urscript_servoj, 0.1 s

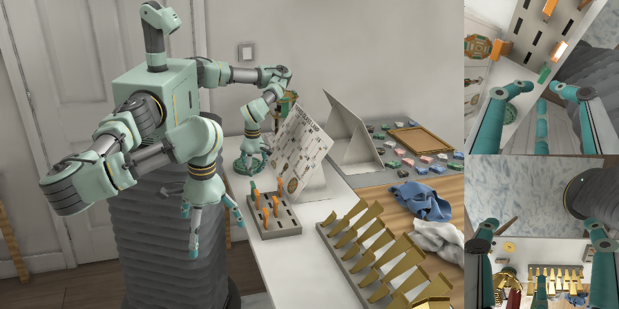R joints 105 85 -86 119 -129 134 75, 336 -453 372, 0 0 -100, 0 100 0, 142, tips 0 -82 147, 71 41 147, -71 41 147. L joints 79 40 -105 141 -144 100 -18, 297 154 164, 0 0 -100, -3 -100 0, 31, tips 0 23 147, 20 -12 147, -20 -12 146. Torso joints 431. Base. Camera 612 -1128 969, -26 83 -49, 96 28 -3
servoj([1.8252, 1.4917, -1.4942, 2.0698, -2.2599, 2.3395, 1.3097]) # right
rq_move(0) # right
set_thumb([0.000, -0.082, 0.147]) # right
set_index([0.071, 0.041, 0.147]) # right
set_middle([-0.071, 0.041, 0.147]) # right
servoj([1.3818, 0.6901, -1.8380, 2.4644, -2.5084, 1.7488, -0.3219]) # left
rq_move(200) # left
set_thumb([0.000, 0.023, 0.147]) # left
set_index([0.020, -0.012, 0.147]) # left
set_middle([-0.020, -0.012, 0.146]) # left
set_torso([0.431])
set_base([0.000, 0.000, 0.0000])

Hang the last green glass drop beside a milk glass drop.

servoj([1.8256, 1.4922, -1.4937, 2.0712, -2.2590, 2.3395, 1.3108]) # right
servoj([1.3681, 0.6487, -1.8345, 2.4610, -2.5233, 1.7604, -0.2891]) # left
rq_move(199) # left
